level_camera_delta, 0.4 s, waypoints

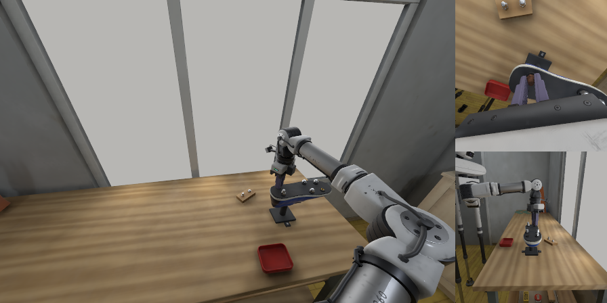R 222 447 511, 1 100 0, 71 -1 70, 15. Base. Camera 627, 0 49 87, 100 0 0

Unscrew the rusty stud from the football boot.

R499499500499397500485 B500500500
